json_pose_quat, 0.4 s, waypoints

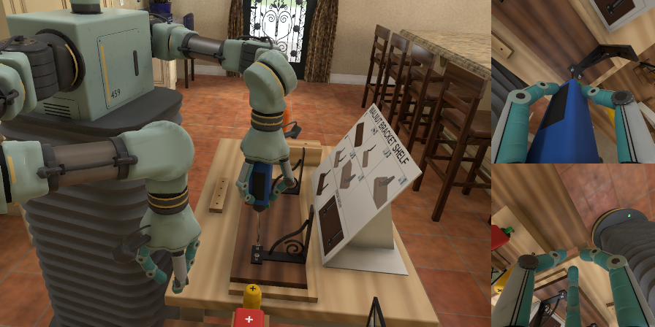R 397 -346 127, 0 0 -100, -67 74 0, 24, tips 0 -20 146, 17 10 146, -18 10 146. L 490 -130 187, 0 0 -100, 100 -2 0, 39, tips 0 23 145, 28 -17 145, -23 -15 145. Base. Camera 623 -744 589, -24 85 -47, 96 29 4
{"right": {"position": [0.397, -0.346, 0.127], "rotation": [0.001, -0.360, 0.933, -0.002], "gripper": 0.024, "thumb": [0.000, -0.020, 0.146], "index": [0.017, 0.010, 0.146], "middle": [-0.018, 0.010, 0.146]}, "left": {"position": [0.490, -0.130, 0.187], "rotation": [0.001, 0.712, 0.702, 0.000], "gripper": 0.039, "thumb": [0.000, 0.023, 0.145], "index": [0.028, -0.017, 0.145], "middle": [-0.023, -0.015, 0.145]}, "base": [0.000, 0.000, 0.000]}

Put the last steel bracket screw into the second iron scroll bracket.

{"right": {"position": [0.397, -0.344, 0.127]}, "left": {"position": [0.490, -0.128, 0.188], "gripper": 0.024, "thumb": [0.002, 0.006, 0.137], "index": [-0.017, 0.003, 0.113], "middle": [0.014, -0.004, 0.123]}}
